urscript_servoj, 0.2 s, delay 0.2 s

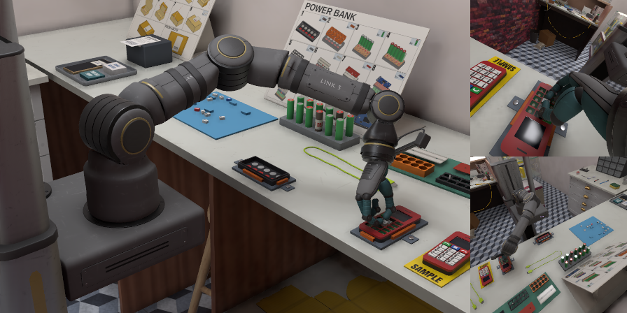R joints -8 72 -65 72 27 78 145, 424 -314 21, 11 -41 -90, -99 3 -14, 0, tips 15 29 91, 15 47 92, 6 36 58. Torso joints 506. Base. Camera -417 -909 640, 57 70 -44, 77 -63 0
servoj([-0.1386, 1.2566, -1.1329, 1.2515, 0.4658, 1.3631, 2.5291])
rq_move(255)
set_thumb([0.015, 0.029, 0.091])
set_index([0.015, 0.047, 0.092])
set_middle([0.006, 0.036, 0.058])
set_torso([0.506])
set_base([0.000, 0.000, 0.0000])

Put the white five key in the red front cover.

servoj([-0.1847, 1.3657, -1.1761, 1.1959, 0.3963, 1.4037, 2.6431])
set_thumb([0.015, 0.032, 0.089])
set_index([0.016, 0.045, 0.091])
